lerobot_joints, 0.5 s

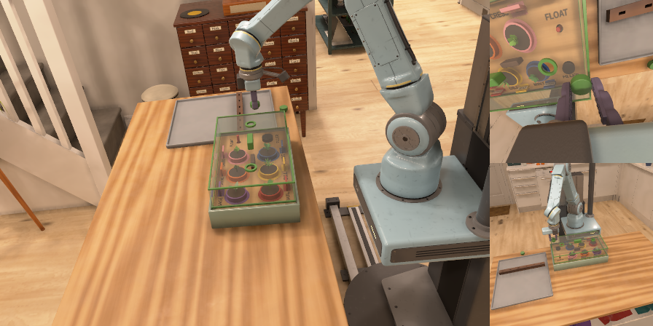R joints 41 21 13 109 -22 58 -40, 449 -232 174, 0 -1 -100, 0 -100 1, 28. Torso joints 468. Base. Camera 436 912 760, 5 -82 -57, -99 2 -11
{"j1.pos": 40.8, "j2.pos": 21.2, "j3.pos": 12.8, "j4.pos": 109.3, "j5.pos": -22.0, "j6.pos": 58.5, "j7.pos": -40.5, "grip.pos": 38, "t1.pos": 467.6, "forward.pos": 0.0, "left.pos": 0.0, "turn_left.pos": 0.0}

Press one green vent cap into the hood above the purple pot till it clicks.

{"j1.pos": 29.1, "j2.pos": 14.6, "j3.pos": 16.0, "j4.pos": 113.7, "j5.pos": -21.7, "j6.pos": 61.3, "j7.pos": -27.2, "grip.pos": 25, "t1.pos": 467.6, "forward.pos": 0.0, "left.pos": -0.2, "turn_left.pos": 0.0}
